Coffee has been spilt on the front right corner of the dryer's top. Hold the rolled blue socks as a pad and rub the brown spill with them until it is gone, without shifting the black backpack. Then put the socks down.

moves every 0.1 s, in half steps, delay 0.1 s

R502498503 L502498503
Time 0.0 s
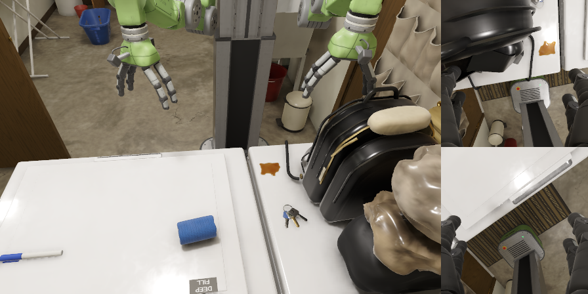C545 R453612409503599488412508546126t518426647i518574647m482574647r482426647e473584483 L571597396499600493400500509126t518574647i518426647m482426647r482574647e579567471

R509500498498500501500t500501500i500499500m500499500r500501500
R518504488494498502500
R536512474490494503500
R553520460482492507500
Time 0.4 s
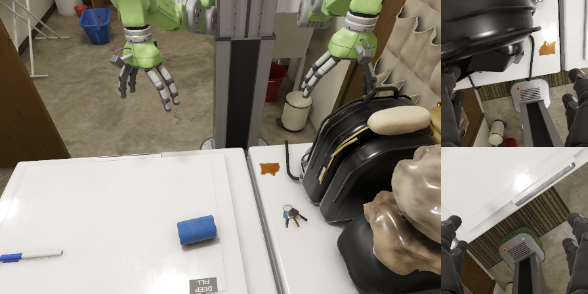C545 R456612407502599486411508545126t518427647i518573647m482573647r482427647e473586482 L571597396499600493400500509126t518574647i518426647m482426647r482574647e579567471

R562524453477490510500i500501500m500501500r500499500
R565526450473488511500 L502500503
R561524451470488511500e531558504
R556524455469488509500
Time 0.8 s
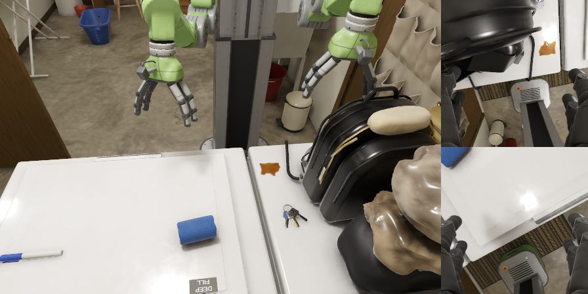C545 R468618396497595469407508536126t518427647i518574647m482574647r482426647e479599479 L572597396499600493400500509126t518574647i518426647m482426647r482574647e579567471

R551522455467486511500
R548524454469486512500
R549528453470488511500
R548530451470488511500
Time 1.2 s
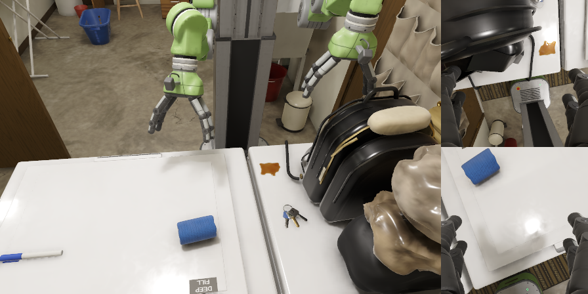C545 R479623385493586449404507526126t518427647i518574647m482574647r482426647e485610481 L572597397499600493400500509126t518574647i518426647m482426647r482574647e579567471

R546532448469486512500
R545534444469486512500
R539538440470488511500
R533542438472488510500
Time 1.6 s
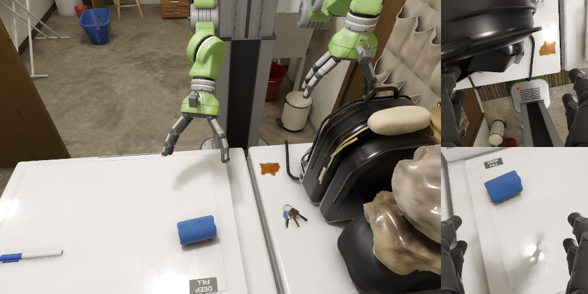C545 R489630372492572432401503515126t518427647i518574647m482574647r482426647e489619483 L572597396499600493400500509126t518574647i518426647m482426647r482574647e579567471

R522540447479490506500
R510530461485494504500
R501516479
hold
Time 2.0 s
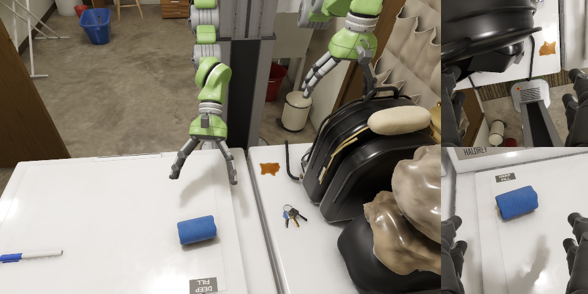C545 R493638361493562422400500509126t518427647i518574647m482574647r482426647e491624482 L572597396499600493400500509126t518574647i518426647m482426647r482574647e579567471

R498498501
hold
hold
hold
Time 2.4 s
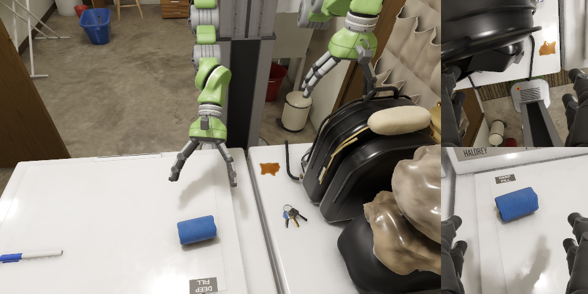C545 R493637361493562422400500509126t518427647i518574647m482574647r482426647e491624482 L572597397499600493400500509126t518574647i518426647m482426647r482574647e579567471

hold
hold
hold
R496506495498498501500t500503500i500497500m500497500r500503500
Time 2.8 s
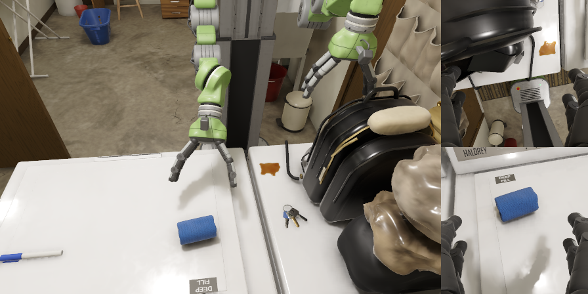C545 R493638361493562422400500509126t518427647i518574647m482574647r482426647e491624482 L572597396499600493400500509126t518574647i518426647m482426647r482574647e579567471

R495516484497496500500t500505500i500495500m500495500r500505500
R491528466496494501500
R488536453494490499500t500502501i500497501m500497501r500503501
R489540445494488499500t500509502i500486503m500486503r500514503
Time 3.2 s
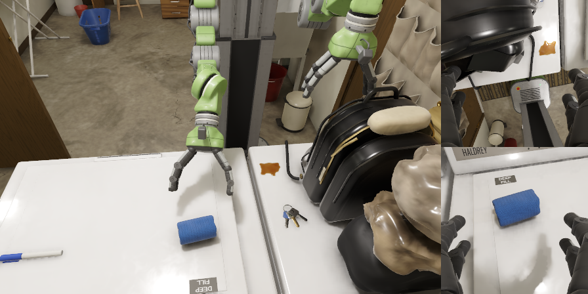C545 R491642355495561421400500506121t518432647i518569647m482569647r482431647e490624480 L572597397499600493400500509126t518574647i518426647m482426647r482574647e579567471

R491538443493490501500t500500501i500498500m500498500r500502500
R496530450496494501500t500505501i500490502m500490502r500510502
R499520460t500496498i500506498m500506498r500494498
R501512469
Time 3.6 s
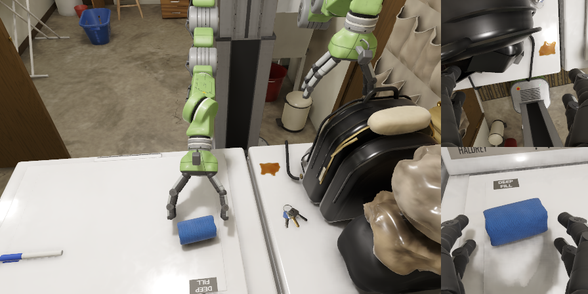C545 R490650343500558419400500500108t518436649i518560649m482560649r482440649e488622472 L572597396499600493400500509126t518574647i518426647m482426647r482574647e579567471

R501510476
R502502486
hold
hold
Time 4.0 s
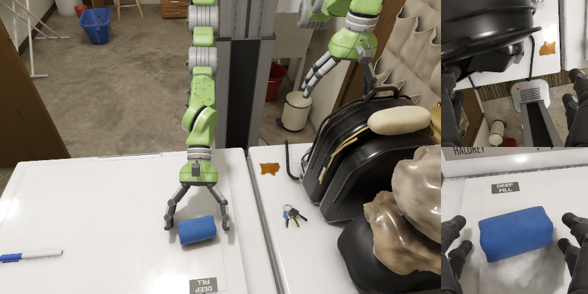C545 R490652338500558419400500500118t518433646i518567647m482567647r482433647e488618467 L572597396499600493400500509126t518574647i518426647m482426647r482574647e579567471

Re500524500
hold
hold
Rt500501501
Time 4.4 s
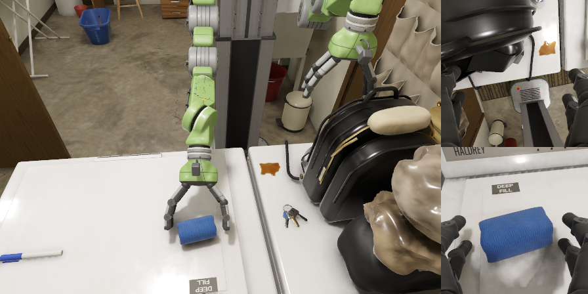C545 R490652338500558419400500500118t518433646i518567647m482567647r482433647e488618467 L572597396499600493400500509126t518574647i518426647m482426647r482574647e579567471

Rt500508500i500495500m500495500r500505500
Rt500513500i500489500m500489500r500511500
Ri500489500m500489500r500511500
Rt500506500i500489500m500489500r500511500
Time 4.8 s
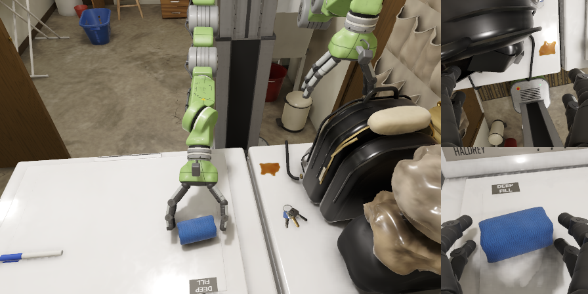C545 R490652338500558419400500500097t518444647i518557647m482557647r482443647e488618467 L572597396499600493400500509126t518574647i518426647m482426647r482574647e579567471

Rt500504500i500489500m500489500r500511500
Rt500504500i500489500m500489500r500511500
Rt500501500i500497500m500501500r500503500
Rt500505501i500488500m500486500r500512500
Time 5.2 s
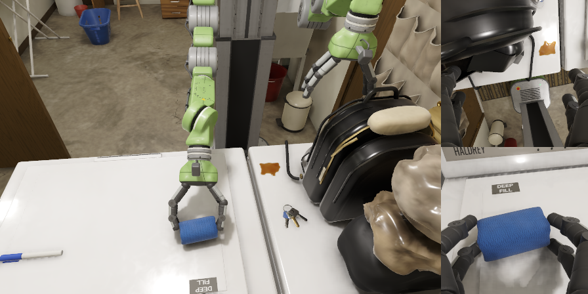C545 R490652338500558419400500500085t518447647i518548647m482551647r482452647e488618467 L572597396499600493400500509126t518574647i518426647m482426647r482574647e579567471

Rt500516500i500474497m500471497r500527497
Rt500524499i500464493m500460493r500537493
R504488505t500524499m500464494r500537493
R505474509i500469494e502506499 Le500498497
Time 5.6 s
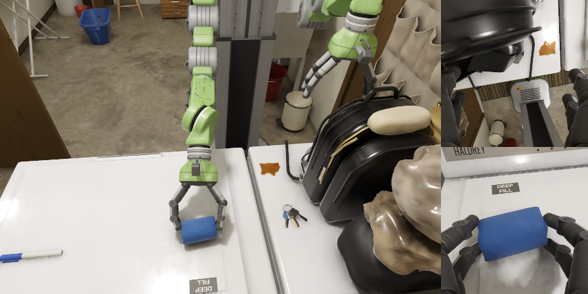C545 R490651338500558419400500500074t518451647i518541647m482544647r482455647e488618467 L572597396499600493400500509126t518574647i518426647m482426647r482574647e579567471

R513458523t500521498i500472494e504512512
R526448543500498500500r500534493e511516527
R541448564500496500500e515522542
R552460581500494500500i500476495e517532553
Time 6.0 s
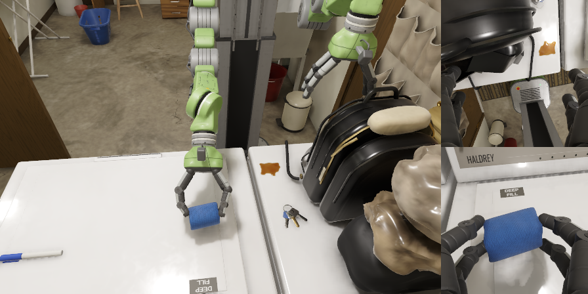C545 R494643345501558419400500499063t518457647i518536646m482539647r482460647e489621470 L572597396499600493400500509126t518574647i518426647m482426647r482574647e579566471

R558474589500494500500m500474494
R559486591500494500500i500479496
R559494591500492500500
R561500592500492500500m500478495
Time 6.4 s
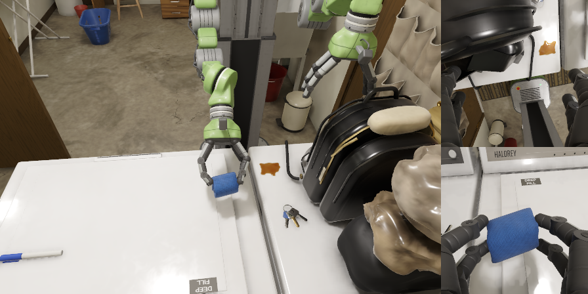C545 R506638363505558419400500494054t518461647i518531646m482534647r482463647e492628484 L572597397499600493400500509126t518574647i518426647m482426647r482574647e579566471

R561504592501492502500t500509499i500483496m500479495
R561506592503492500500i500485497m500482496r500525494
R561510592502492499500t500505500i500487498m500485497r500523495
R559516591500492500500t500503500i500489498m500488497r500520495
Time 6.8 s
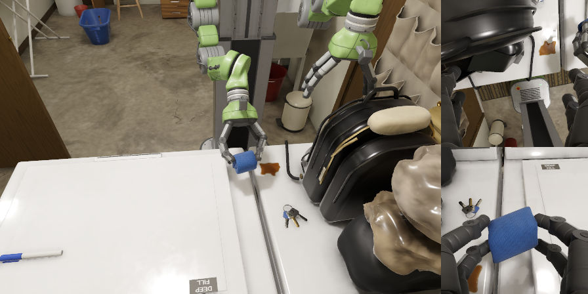C545 R521639385510558419401500488052t518463647i518531646m482532646r482464647e494635503 L572597397499600493400500509126t518574647i518426647m482426647r482574647e579566471

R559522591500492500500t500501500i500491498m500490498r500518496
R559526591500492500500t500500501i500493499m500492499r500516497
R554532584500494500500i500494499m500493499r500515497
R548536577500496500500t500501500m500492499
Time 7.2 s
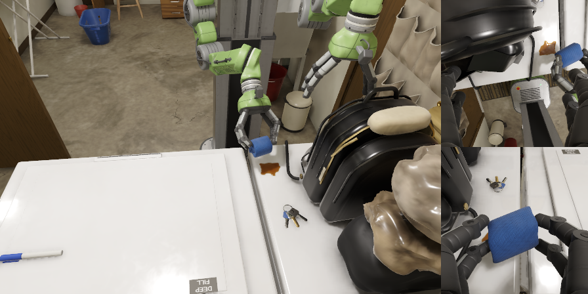C545 R533645404514558420401499483053t518462648i518530646m482531646r482468646e492639517 L572597397499600493400500509126t518574647i518426647m482426647r482574647e579566471

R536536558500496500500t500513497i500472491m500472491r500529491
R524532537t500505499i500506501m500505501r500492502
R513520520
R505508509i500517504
